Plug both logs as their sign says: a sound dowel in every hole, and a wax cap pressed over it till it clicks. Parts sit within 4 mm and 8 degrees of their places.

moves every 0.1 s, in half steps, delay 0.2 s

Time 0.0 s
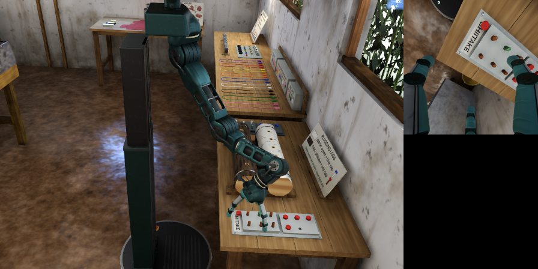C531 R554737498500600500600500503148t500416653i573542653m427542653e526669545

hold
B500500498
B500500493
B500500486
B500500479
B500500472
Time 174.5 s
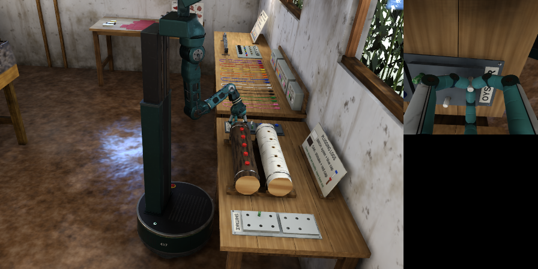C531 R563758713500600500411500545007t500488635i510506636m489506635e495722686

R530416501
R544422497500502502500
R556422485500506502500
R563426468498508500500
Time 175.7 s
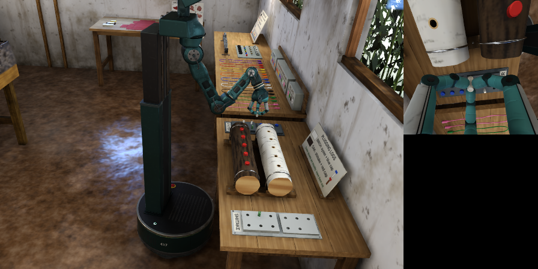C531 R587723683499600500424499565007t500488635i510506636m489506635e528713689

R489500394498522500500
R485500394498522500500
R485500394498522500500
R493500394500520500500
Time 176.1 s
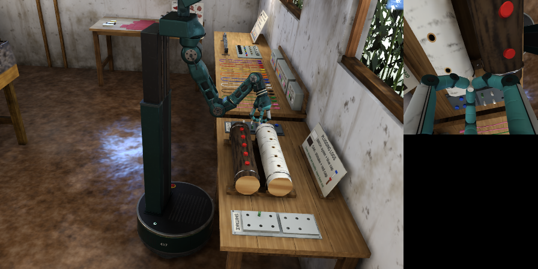C531 R586723659500600500436500576007t500488635i510506636m489506635e529713679

R509500394500516500500
R523500395498514500500
R529500395498512500500
R531500397498510498500
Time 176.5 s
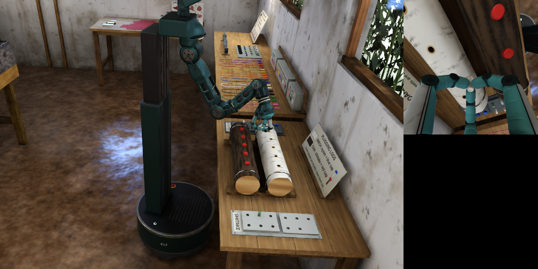C531 R586723636500600501447499585007t500488635i510506636m489506635e531711669

R531498397498508498500
R531500399498506498500
R529502401498506500500
R526508415
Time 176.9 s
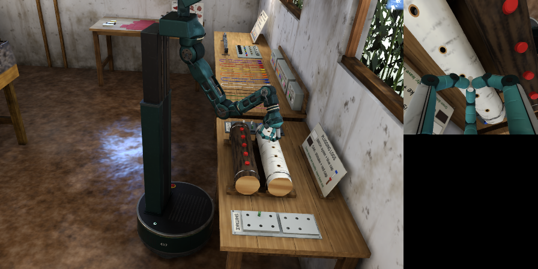C531 R593723614500600501453499588007t500488635i510506636m489506635e537704657

R520514440
R513516468498500498500
R506510490
hold
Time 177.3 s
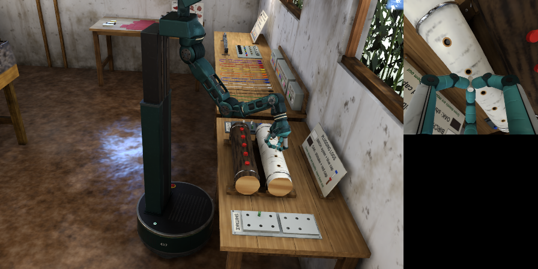C531 R598726598499600501455499589007t500488635i510506636m489506635e541696648

R500498502
hold
R500500500
hold
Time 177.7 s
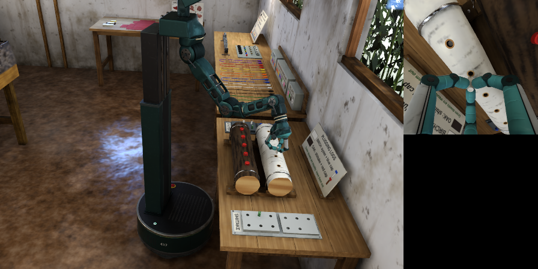C531 R598726597500600500455500589007t500488635i510506636m489506635e541696647

hold
R500502500
R500506500
R500510500
R500512500
R500512502
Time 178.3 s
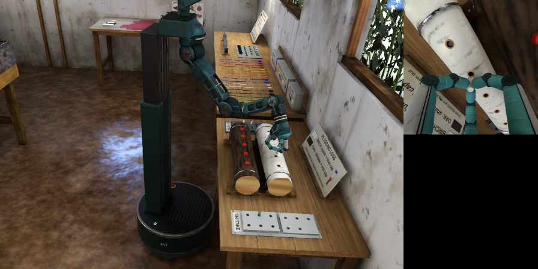C531 R598727597500600500455500589007t500488635i510506636m489506635e541696647

R498512502
R498512500
R500512500
R500512500
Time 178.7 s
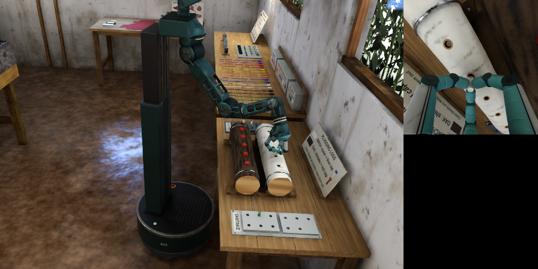C531 R598730597500600500455500589007t500488635i510506636m489506635e540697648

R500512500
R500510500
R500510500
R500510500
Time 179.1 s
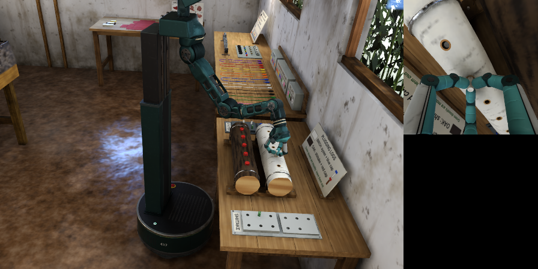C531 R598732597500600500455500589007t500488635i510506636m489506635e539698648

R500512500
R500510500
hold
hold
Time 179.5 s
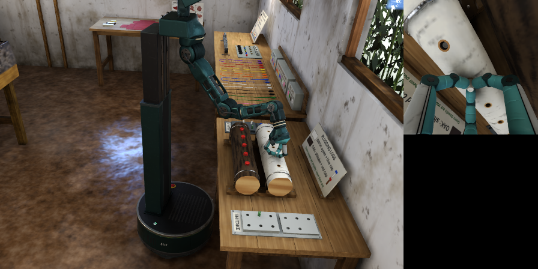C531 R598734597500600500455500589007t500488635i510506636m489506635e539698649

hold
Rt500502499i496498498m504497497
Rt500499500i499500500m501500500
Ri501500500m499500500
Rt500499500i502501500m499501500
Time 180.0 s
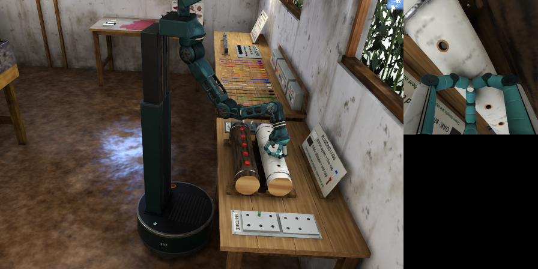C531 R598735597500600500455500589008t500488636i510506636m489506635e539698649

Rt500498499i502501499m498501499
Rt500497499i502501499m498501499
Rt500493500i506504500m494504500
Rt500494501m495503501
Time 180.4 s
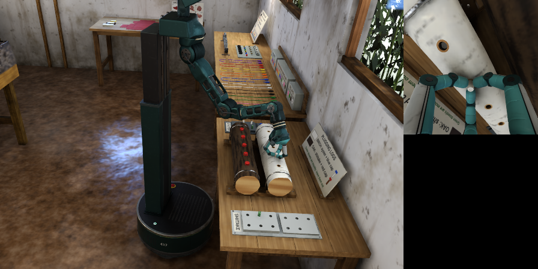C531 R598735597500600500455500589012t500486635i512507636m487507635e539698649

hold
hold
R500490502
R500476504500502500500
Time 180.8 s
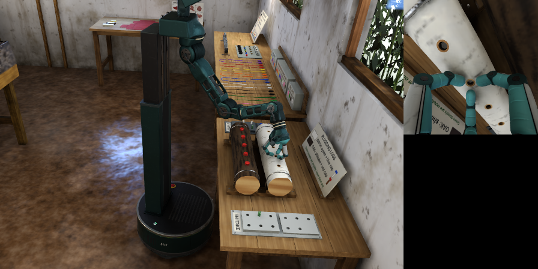C531 R598735597500600500455500589024t500479636i518510636m482510636e539698649

R497468520
R493472546500500500500
R488484572500496500500
R486492594500494500500
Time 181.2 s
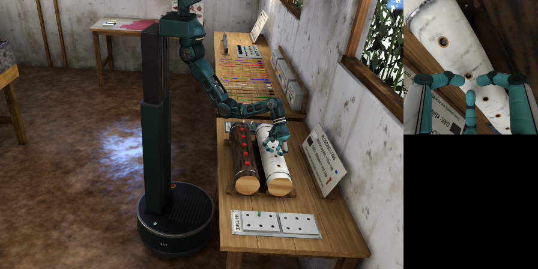C531 R598730600500600500456500590025t500479636i518510636m482510636e539698649

R483496606500494502500
R483500608502492502500
R483500608502490500500
R483500608502490500500
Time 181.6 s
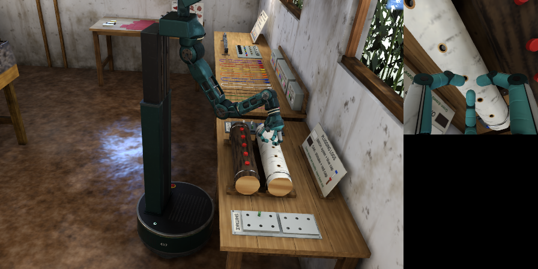C531 R594728620500600499452501588025t500479636i518510636m482510636e536705659

R483500608502490502500
R483502608500488502500
R483502608500486500500
R483500608502484500500
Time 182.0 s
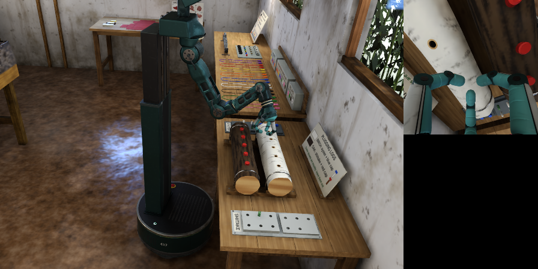C531 R590728643500600500445501584025t500479636i518510636m482510636e531711671

R483500608502482502500
R483500608502480502500
R483500608502480500500
R483500608502480500500
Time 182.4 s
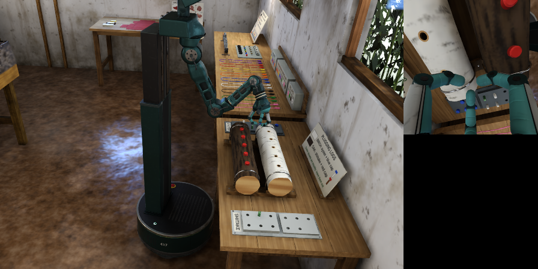C531 R586729667500600499435501576025t500479636i518510636m482510636e526714681

R485500608500478500500
R483502608500478502500
R483506606502478502500
R483514606502478500500
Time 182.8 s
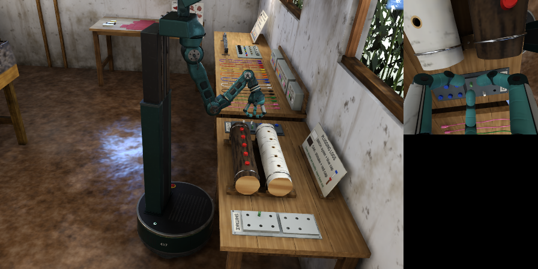C531 R582729690501600499424501565025t500479636i518510636m482510636e522716689

R483526604502478500500
R485538598502480500500
R488556588502484500500
R488574572502488500500
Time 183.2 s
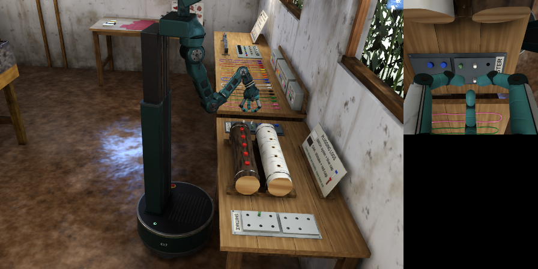C531 R578733713500600499414501552025t500479636i518510636m482510636e518716697

R491584552502492500500
R495586530
R498574516
R500554504
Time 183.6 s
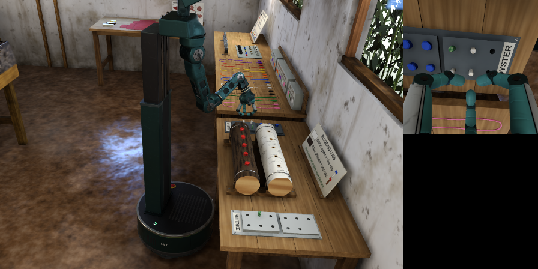C531 R576749727500600500411500545025t500479636i518510636m482510636e512717699

R500538500
R500530500500502500500
R500520500
R500510500
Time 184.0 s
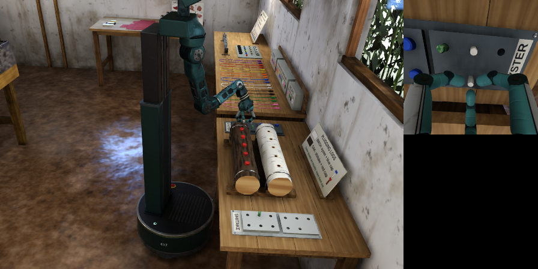C531 R576760728500600500411500545025t500479636i518510636m482510636e509718697

hold
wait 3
Rt500505500i496498500m504498500
hold
Rt500505500i496498500m504498500
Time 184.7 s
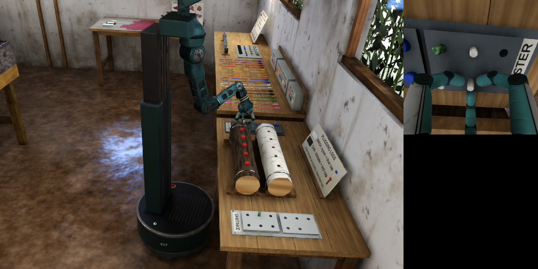C531 R576762728500600500411500546025t500479636i518510636m482510636e509719697

Rt500504500i496498500m504498500
Rt500503500i496498500m504498500
Rt500503500i496498500m504498500
Rt500504500i496498500m504498500
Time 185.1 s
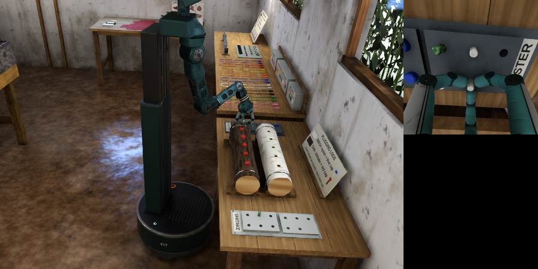C531 R576762728500600500411500546015t500485636i514508636m486508636e509719697

Rt500499500i499500500m501500500
Rt500501498i497498497m503498497
Rt500504496i493496494m507496494
Rt500506496i492495494m508495494
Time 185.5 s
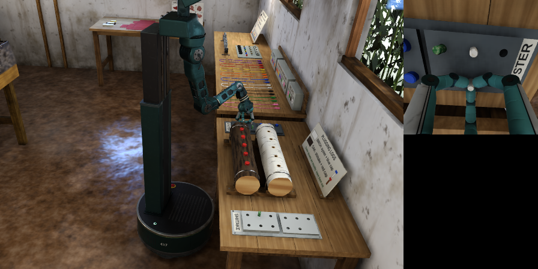C531 R576762728500600500411500546010t500487637i511506637m489507637e509719697

hold
R500488500
R500468500500496500500
R502440498500494500500
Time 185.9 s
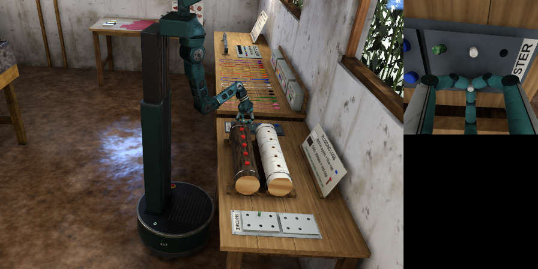C531 R576762728500600500411500546007t500488635i510506635m490506635e509719697

R502416494500492500500
R502402484500492500500
R505398468
R509406448
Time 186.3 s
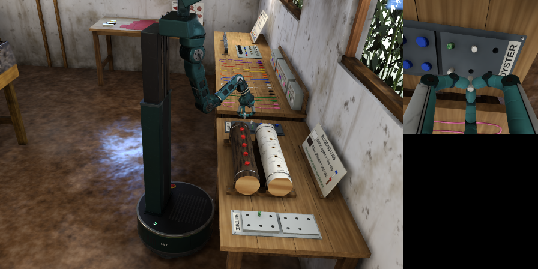C531 R576747727500600500409500541007t500488635i510506635m490506636e511718698

R514422430500504500500
R518440412500508500500
R521458400498510502500
R521472394498514502500
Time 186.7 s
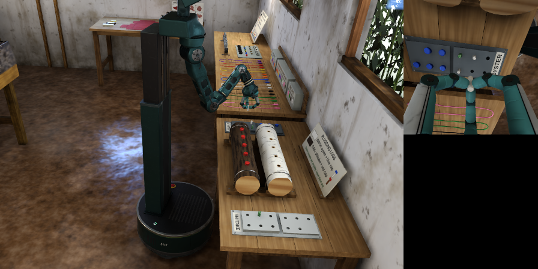C531 R578729715501600501409500542007t500488635i510506635m490506636e518716699

R521486392500516500500
R521494392500516500500
R521498392498518500500
R521500392498518500500
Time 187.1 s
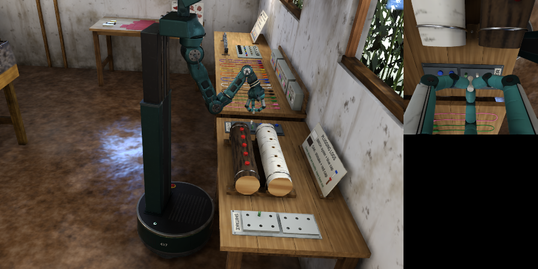C531 R583724692500600501414500551007t500488635i510506635m490506635e524714692

R523500393498518500500
R523500391498520500500
R521500390498520498500
R521500392500518498500
